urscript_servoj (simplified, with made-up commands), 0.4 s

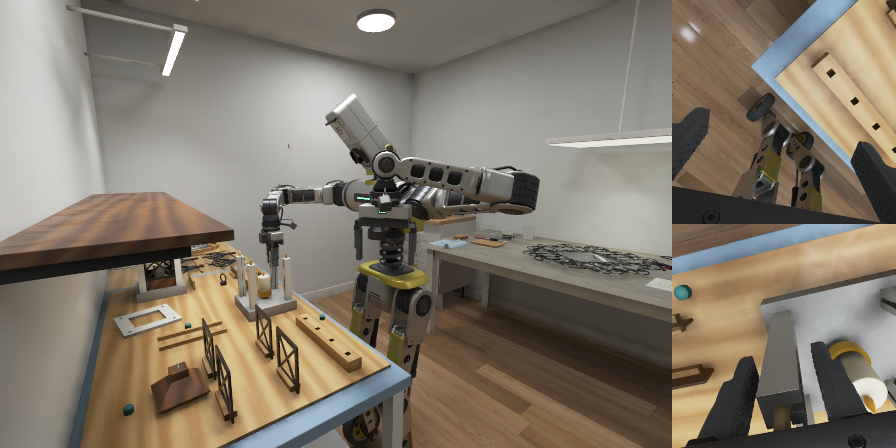R joints 87 55 -92 118 -94 87 62, 384 -209 153, 0 0 -100, -1 100 0, 42. L joints 141 81 -123 121 -74 102 -106, 327 351 291, 0 0 -100, 56 -83 0, 110. Torso joints 478. Base. Camera 790 860 486, -54 -83 -17, -84 55 -1
right: servoj([1.5120, 0.9654, -1.6077, 2.0612, -1.6423, 1.5138, 1.0874])
right: rq_move(158)
left: servoj([2.4696, 1.4097, -2.1420, 2.1069, -1.2934, 1.7809, -1.8552])
left: rq_move(0)
set_torso([0.478])
set_base([0.000, 0.000, 0.0000])

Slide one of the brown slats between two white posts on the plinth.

right: servoj([1.6014, 0.9667, -1.5332, 2.0647, -1.5276, 1.6202, 1.0884])
set_base([0.000, 0.000, 0.0004])
